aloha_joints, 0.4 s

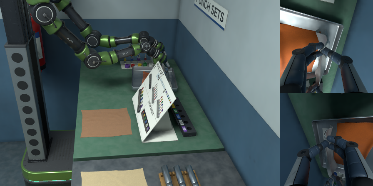R joints -18 33 68 -29 -46 -147, 779 -50 934, 35 -3 -94, -93 8 -35, 0, tips 0 -2 141, 12 9 144, -12 9 146. L joints -9 32 69 -15 -42 -163, 795 134 932, 35 1 -94, 94 3 35, 0, tips 0 -3 141, 12 -15 145, -12 -15 145. Torso joints 644. Base. Camera 410 -1687 1798, 11 85 -52, 99 -10 4
[-0.162, 0.559, 1.213, -0.260, -0.737, -2.849, 0.00, 0.000, -0.003, 0.141, 0.012, -0.015, 0.145, -0.012, -0.015, 0.145, -0.321, 0.577, 1.183, -0.500, -0.799, -2.566, 0.00, 0.000, -0.002, 0.141, 0.012, 0.009, 0.144, -0.012, 0.009, 0.146, 0.644, 0.000, 0.000, 0.000]

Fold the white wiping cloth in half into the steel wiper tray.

[-0.165, 0.471, 1.311, -0.264, -0.737, -2.846, 0.00, 0.000, -0.016, 0.133, 0.012, -0.001, 0.140, -0.012, -0.002, 0.140, -0.341, 0.492, 1.276, -0.528, -0.802, -2.539, 0.00, 0.000, 0.012, 0.133, 0.012, 0.000, 0.140, -0.012, -0.006, 0.139, 0.644, 0.000, 0.000, 0.000]
